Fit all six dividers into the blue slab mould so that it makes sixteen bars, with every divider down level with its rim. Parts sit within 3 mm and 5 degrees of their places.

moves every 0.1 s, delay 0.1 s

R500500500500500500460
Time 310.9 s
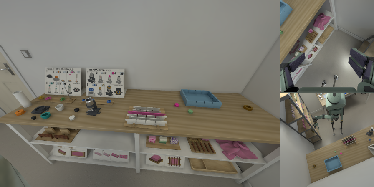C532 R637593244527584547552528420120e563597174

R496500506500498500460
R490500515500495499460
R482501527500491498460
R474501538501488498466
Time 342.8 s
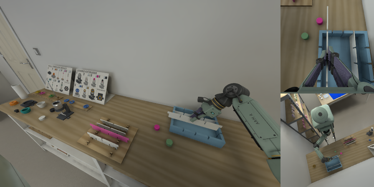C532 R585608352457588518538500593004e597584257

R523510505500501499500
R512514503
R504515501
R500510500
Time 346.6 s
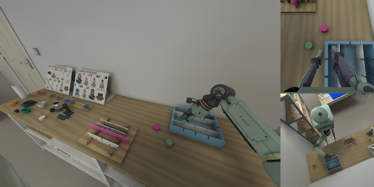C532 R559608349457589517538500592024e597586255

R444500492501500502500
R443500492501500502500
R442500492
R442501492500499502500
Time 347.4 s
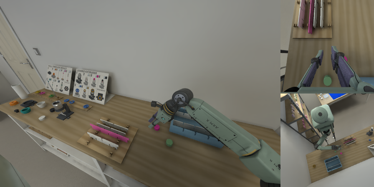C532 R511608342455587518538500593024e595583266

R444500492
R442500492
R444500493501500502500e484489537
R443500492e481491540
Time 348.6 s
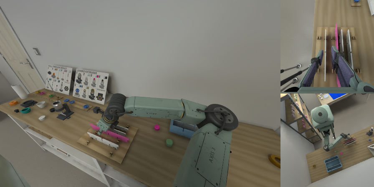C532 R445610333452585519537500593024e565565311

R493515500
R498513500
R500508500
R500503500
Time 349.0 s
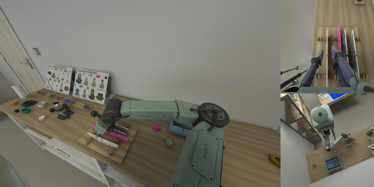C532 R443615333451585519537500593024e563567313

hold
hold
R501511499
R501522499
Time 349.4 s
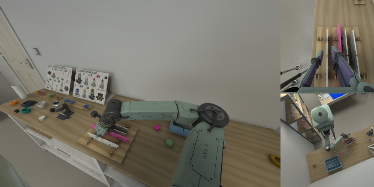C532 R443616333451585520537500593024e563567313

R500528499500500501500
R500527500
R500523500
R500515500
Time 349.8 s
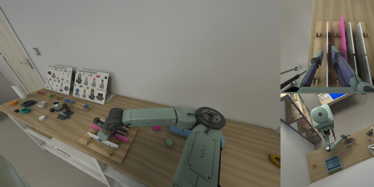C532 R444628333450585519537501593024e564573313

R500508499
hold
hold
R501499500500500500476
hold
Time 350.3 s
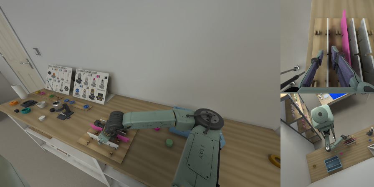C532 R444630332450585519537500593024e564574314

R500500500
hold
hold
hold
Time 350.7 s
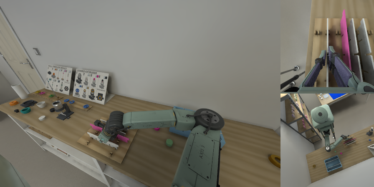C532 R444630332450585519537500593004e564574314

hold
hold
hold
hold
R500490500
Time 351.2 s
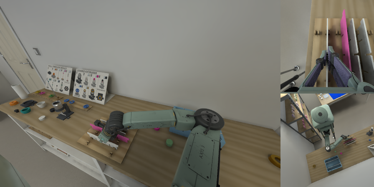C532 R444630332450585519537500593004e564574314

R500478501
R501464501
R505456501500501500500
R520460503500505500500
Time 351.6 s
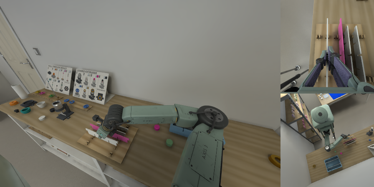C532 R444619332450585520537500593003e564570313

R536471506500510500500
R548486508500513500500
R554497508500514500500
R555501509500515500500
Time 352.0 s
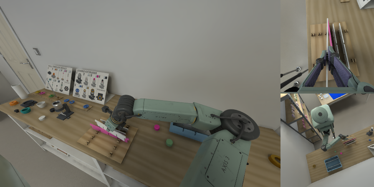C532 R460609335454584527551500586003e574565302

R556500509500516499500
R556500509500516499500
R555501509500515500500
R555501509500515500500e519511455
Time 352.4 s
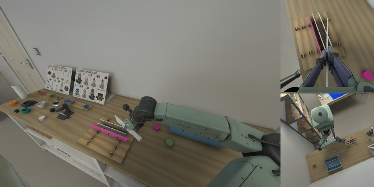C532 R487609339462584538571500570003e591568276

R555500509499515499500
R556500509500516499500
R557500509500516499500
R555501509500515500500
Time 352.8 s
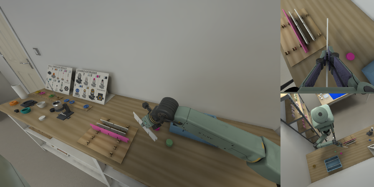C532 R511609343472584546585500553003e596572258

R556500509500515500500
R554500508500515499500
R555500508500516499500
R556500509500516499500
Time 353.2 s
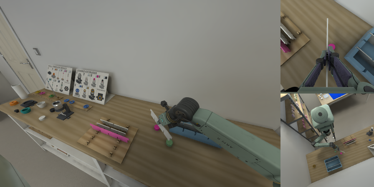C532 R532609346481584550594500535004e598574247

R555500509500515500500
R555500508500515500500
R555500508500515499500
R556500508500516499500
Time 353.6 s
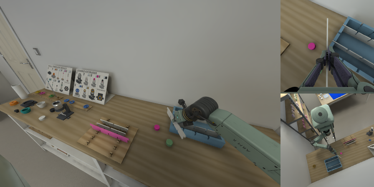C532 R555609350492585553599501513004e597575238

R556500508500516499500
R556500508500516500500
R556499508500516500500
R555499508501515499500
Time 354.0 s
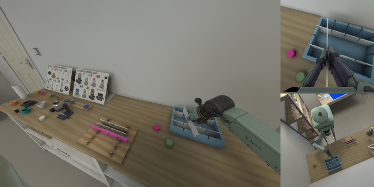C532 R583609353506585553599501487003e597574234

R554499508501515499500
R550500508500514499500
R545501507500513499500
R533504506500510499500
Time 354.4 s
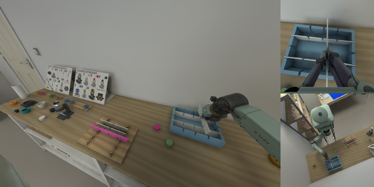C532 R604609357517585550595500467003e597573237

R523508504501507499500
R513513502
R505515501500501500500
R501511500
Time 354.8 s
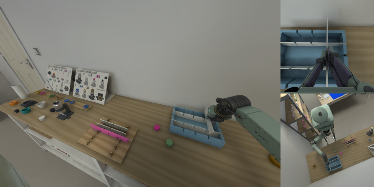C532 R611613358521584549592500462003e597574238

R500505500
hold
hold
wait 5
R499504501
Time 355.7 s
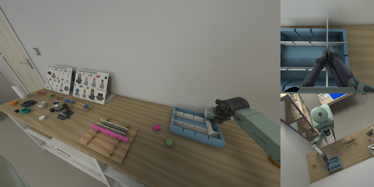C532 R611615358521585549592500462003e598575238

R499507501
R499510501
R500511500
R500514499
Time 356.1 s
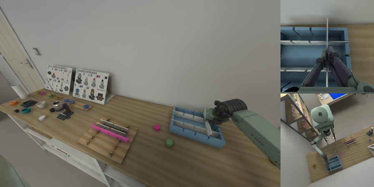C532 R611619358521585549592500462003e598577238

R500517499
R500518500
R500517500
R500514500
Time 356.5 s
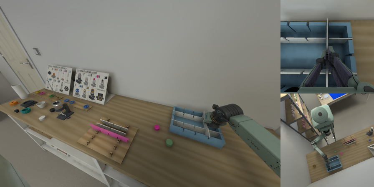C532 R611627358521585549592500461003e598581238

R500510500
hold
R499502500
R500502500500500501500
hold
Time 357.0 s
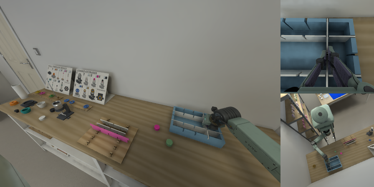C532 R611629358521584549592500462003e598582238

hold
R500502500500500500510
R500502500500500500508
hold
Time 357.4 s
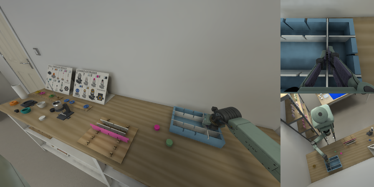C532 R611629358520584550592501462006e598583237

hold
R499498500
R499489500
R500477500
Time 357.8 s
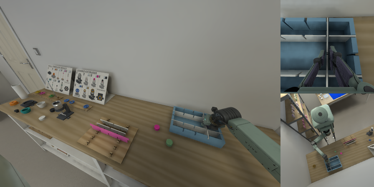C532 R611629358520584550592501462014e598583237

R498462500
R493454500500498500507
R476461501500493500500e499485502
R459478501500488500500
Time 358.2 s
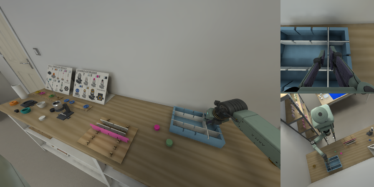C532 R608612358519584550593500464019e597574238

R449491501500485500500
R445497501500484500500
R443500501499483500500
R444501501499483500500
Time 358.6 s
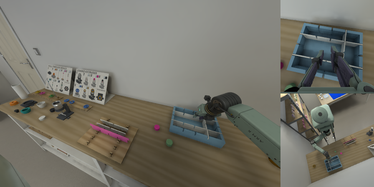C532 R586609358508584553599500485021e597574239

R444500501500484501500
R444500501500484501500
R443500501500483501500
R444501501500483500500
